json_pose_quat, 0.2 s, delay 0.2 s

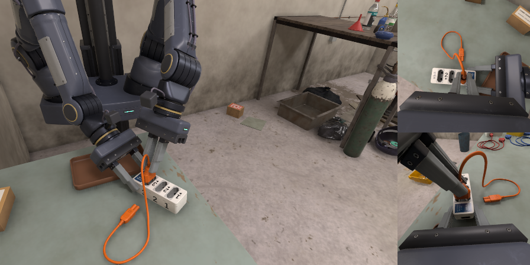R 574 35 823, 64 48 -60, 60 -80 0, 44. L 593 53 879, 30 -40 -87, -80 -60 0, 13. Camera 1007 -21 1246, -76 35 -55, 37 93 7
{"right": {"position": [0.574, 0.035, 0.823], "rotation": [0.141, -0.848, -0.283, -0.426], "gripper": 0.044}, "left": {"position": [0.593, 0.053, 0.879], "rotation": [0.116, 0.864, -0.433, 0.232], "gripper": 0.013}}

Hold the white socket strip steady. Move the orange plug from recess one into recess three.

{"right": {"position": [0.574, 0.036, 0.818], "rotation": [0.141, -0.849, -0.283, -0.424], "gripper": 0.035}, "left": {"position": [0.593, 0.053, 0.862], "rotation": [0.115, 0.863, -0.433, 0.232], "gripper": 0.000}}
